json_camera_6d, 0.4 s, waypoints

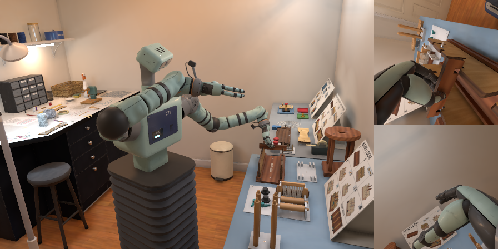R 161 -123 1045, 83 -1 55, 53 32 -79, 81, tips 13 -10 103, 18 89 104, 3 90 105. L 482 121 1679, 52 84 12, 31 -33 89, 4, tips 12 -30 104, 21 -46 105, 4 -47 105. Base. Camera 818, -6 -94 -33
{"right": {"position": [0.161, -0.123, 1.045], "rotation": [0.172, -0.948, -0.268, 0.527, 0.318, -0.788], "gripper": 0.081, "thumb": [0.013, -0.010, 0.103], "index": [0.018, 0.089, 0.104], "middle": [0.003, 0.090, 0.105]}, "left": {"position": [0.482, 0.121, 1.679], "rotation": [-0.792, 0.428, 0.435, 0.313, -0.327, 0.892], "gripper": 0.004, "thumb": [0.012, -0.030, 0.104], "index": [0.021, -0.046, 0.105], "middle": [0.004, -0.047, 0.105]}, "base": [0.000, 0.000, 0.000]}

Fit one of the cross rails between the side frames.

{"right": {"position": [0.161, -0.123, 1.045], "rotation": [0.171, -0.948, -0.268, 0.527, 0.318, -0.788], "gripper": 0.081, "thumb": [0.013, -0.010, 0.103], "index": [0.018, 0.089, 0.104], "middle": [0.003, 0.090, 0.105]}, "left": {"position": [0.482, 0.135, 1.682], "rotation": [-0.789, 0.439, 0.429, 0.322, -0.300, 0.898], "gripper": 0.000, "thumb": [0.014, -0.048, 0.097], "index": [0.018, -0.036, 0.101], "middle": [0.005, -0.039, 0.101]}, "base": [0.000, 0.000, 0.000]}
